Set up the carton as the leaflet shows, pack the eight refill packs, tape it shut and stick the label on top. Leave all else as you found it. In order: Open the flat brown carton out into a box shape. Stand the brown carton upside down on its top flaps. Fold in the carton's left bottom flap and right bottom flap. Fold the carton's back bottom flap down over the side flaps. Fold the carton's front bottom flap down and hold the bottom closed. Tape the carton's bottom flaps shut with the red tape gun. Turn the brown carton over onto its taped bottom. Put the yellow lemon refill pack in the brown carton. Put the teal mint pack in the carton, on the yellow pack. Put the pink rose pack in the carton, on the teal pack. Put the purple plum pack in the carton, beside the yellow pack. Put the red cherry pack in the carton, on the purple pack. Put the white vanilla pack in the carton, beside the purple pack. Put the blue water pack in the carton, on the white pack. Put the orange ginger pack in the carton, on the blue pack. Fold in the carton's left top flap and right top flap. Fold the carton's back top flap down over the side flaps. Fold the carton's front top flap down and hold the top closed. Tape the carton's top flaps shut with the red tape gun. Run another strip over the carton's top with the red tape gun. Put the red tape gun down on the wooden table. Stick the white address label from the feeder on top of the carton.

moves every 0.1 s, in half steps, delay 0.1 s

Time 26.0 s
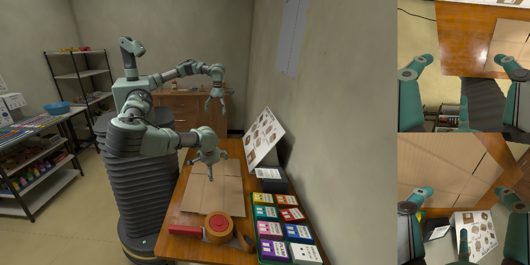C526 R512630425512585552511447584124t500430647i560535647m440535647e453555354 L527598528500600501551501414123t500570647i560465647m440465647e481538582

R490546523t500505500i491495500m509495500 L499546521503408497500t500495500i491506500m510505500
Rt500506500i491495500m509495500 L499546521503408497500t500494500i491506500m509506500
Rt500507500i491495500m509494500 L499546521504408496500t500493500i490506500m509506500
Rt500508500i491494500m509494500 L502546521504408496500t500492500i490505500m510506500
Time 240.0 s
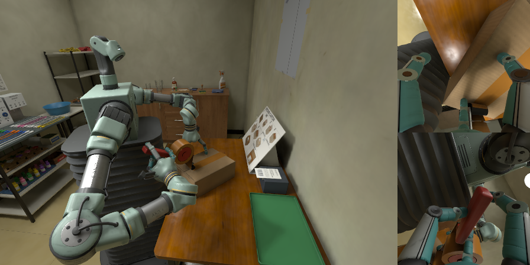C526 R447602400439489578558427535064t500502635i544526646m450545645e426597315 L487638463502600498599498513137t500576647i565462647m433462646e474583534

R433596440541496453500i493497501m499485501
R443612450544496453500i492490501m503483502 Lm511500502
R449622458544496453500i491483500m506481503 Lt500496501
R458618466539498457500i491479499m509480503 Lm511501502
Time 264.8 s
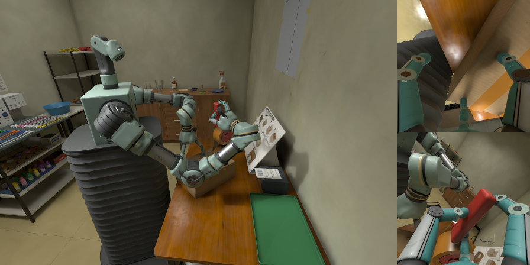C526 R515577456450496587586486549065t500503635i542533646m446535646e489623400 L482638460501600498599499511135t500576646i565463646m434462647e475583531

R414514437507500490500i498484502m498492502e447552475 Lt500498501
R398518425508500488500i496482502m498487503e435558473
R389518416511498488500i494481501m500484503e430558470
R382520412511498488500i491479499m503482502e425556466
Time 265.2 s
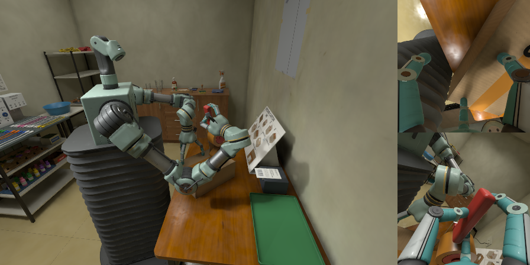C526 R503579447450495587585478548066t500503635i544531647m445540646e482630397 L482638460501600498599499511135t500576646i565463646m434462647e475583531

R382522410509498487500i490479498m506481501e422552463
R382526410511498485500e419550461
R385530409512496484500e415546454 Lt500497501
R389538408515494481500e407544444
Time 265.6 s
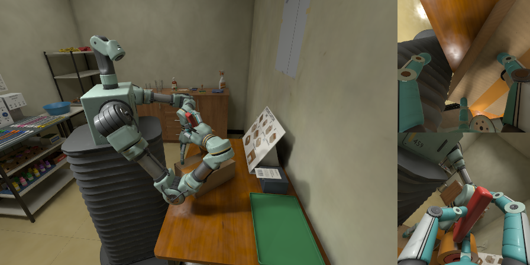C526 R485582433450494586582466546062t500500637i544526648m448539647e470638392 L482638460502600498599499511135t500576646i565463646m434462647e475583531

R392544408516492480500e394538420
R395550408516492480500e373528387 Lm502505501
R395550408518490481500e352512354
R396550406518490481500e340492343
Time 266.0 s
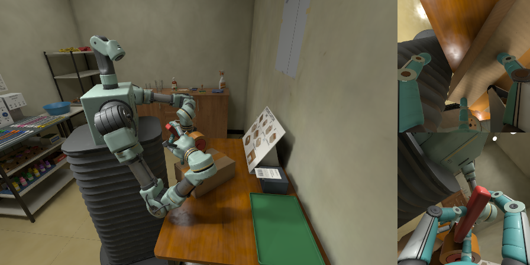C526 R468588419447492584576451543062t500499637i545524648m450541646e454645381 L482638460502600498599499511135t500576646i565463646m434462646e475583531

R396550406519490479500e333470339
R400552407522492477500e333444342
R406556413523492472500e337414338
R416564422528494466500e357396351
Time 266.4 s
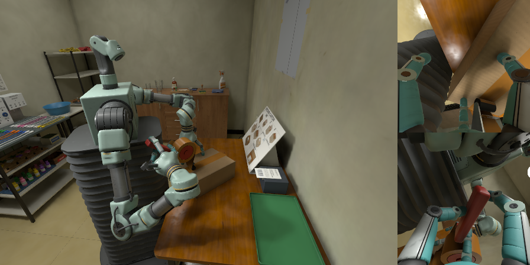C526 R451596404441490580565436540062t500499637i545523648m450542646e429642357 L482638460502600498599499511135t500576646i565463646m434462646e475583531

R425570431533494462500e386380364 Lt500496502
R436582443539494457500e423368374 Lm502505502
R444592451541496453500e460368387
R452606458542498452500e491386410
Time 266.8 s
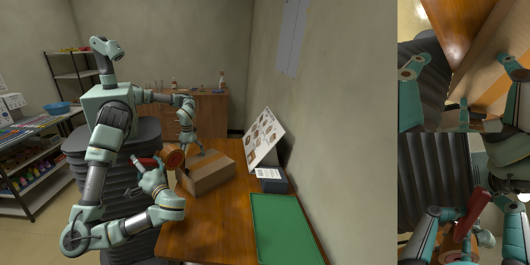C526 R439607392437488577549418528061t500499637i544525648m448539647e408625335 L482638460502600498599498511135t500576647i565463646m435462646e475583531

R458614463542500452500e512416437 Lt500496501
R462608470539500455500e524446459
R468592476534500461500e527468476
R478562485524500471500i499494498m497494499e522484488
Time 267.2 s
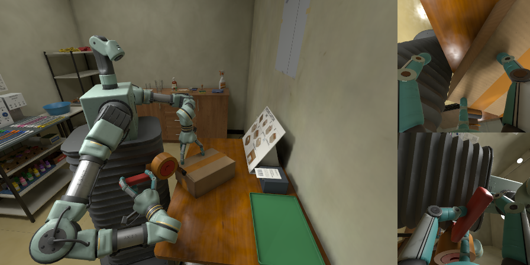C526 R432624386433487573527404507061t500500637i543528648m446535647e408610323 L482638460502600498599498511135t500576647i565463646m435462647e475583531

R488532492i502492497m497493498e514494494
Ri505487497m497496498e507498498 Lt500497500
Ri501485498m499497499
R499496501501500496500i497483499m501497501 Lm502506502
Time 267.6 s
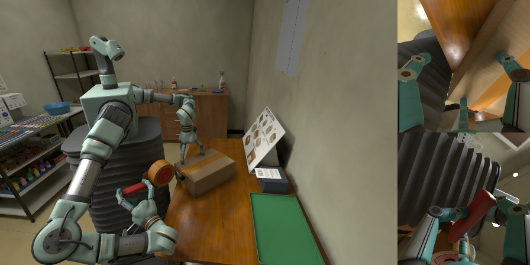C526 R429632384432487572516401497064t500502635i541535645m443531645e410608321 L482638460502600498599498511135t500575647i565463646m435462647e475583531

Ri493481500m503497502
R499498501503500494500
R501502501
R504506501504500493500
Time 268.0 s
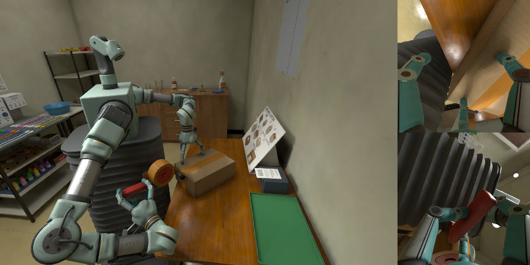C526 R429632384432488572515401497064t500502635i540535645m444532646e410608321 L482638460501600498599499511135t500575646i565463646m435462647e475583531

R509512503504500490500
R513514504508500486500 Lm503507501
R513514507511500483500
R513514509513500483500i502486501m501500500 Lt500496502
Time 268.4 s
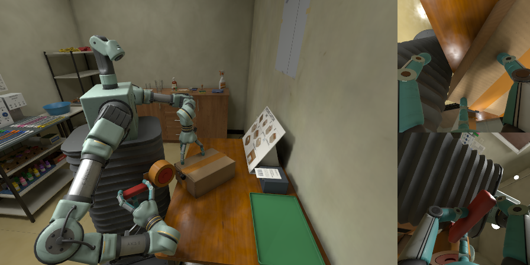C526 R430634384431489572512401496064t500502635i540535645m444532647e412608321 L482638460501600498599499511135t500576646i565463646m435462647e475583531

R512512511514502485500i499484502m502501500 Lt500496502
R510514510i495481502m501502500 Lm502506502
R507516507i493480501m500501500
R505518507i490479500
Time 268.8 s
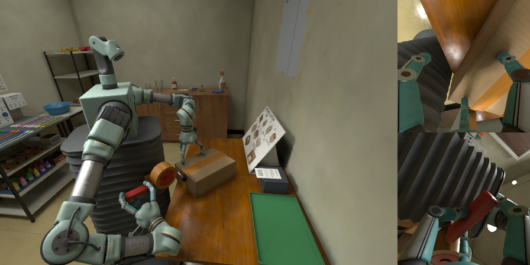C526 R431637385431490571506401491064t500502635i540539646m446532647e414610322 L482638460501600498599499512135t500577646i565463646m434465646e475583532

R503518506501500496500 Lt500494501m504502502
R503514506 Lm505502502
R503510503 Lm505501502
Lt500494502m505501502
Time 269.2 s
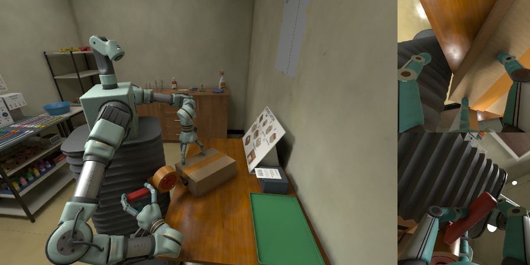C526 R432640385431490571506401491064t500502635i537540646m446532647e416611322 L483638460501600498599499512135t500577646i565463646m433465646e475583532

R500502503 Lt500494502
Lm506501502
Lm506500502
Lt500494502
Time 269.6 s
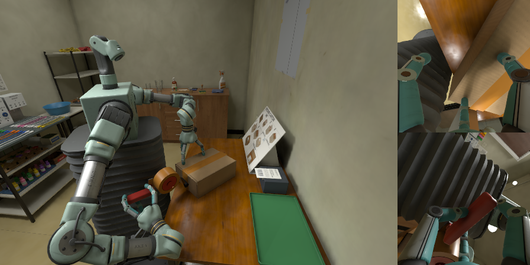C526 R432641385431490571506400492064t500502635i537541646m446532647e416611323 L483638460502600498599499512135t500576647i565463646m434464647e475583532

Lm506500502
R500496503503500497500 Lt500494502m506499502
R500494497500500500500
R498492487497498503500 Lt500494501m506499502
R496488469493498507500 Lt500494501
R493486452490496510500
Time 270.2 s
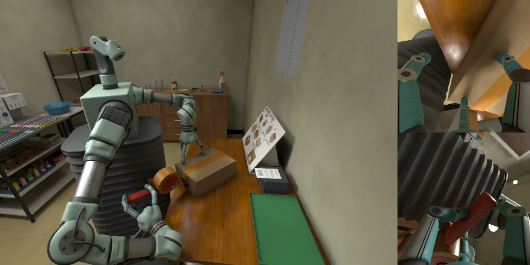C526 R432641384431490571508401493063t500502635i537539646m446532647e416611322 L483638460502600498599498512135t500575647i565463646m434463647e475583532

R492486432490496510500e534430461 Lm507499501
R493484417492496509500
R497484407495498506500 L490510502
R499484404494498503500 L490506502
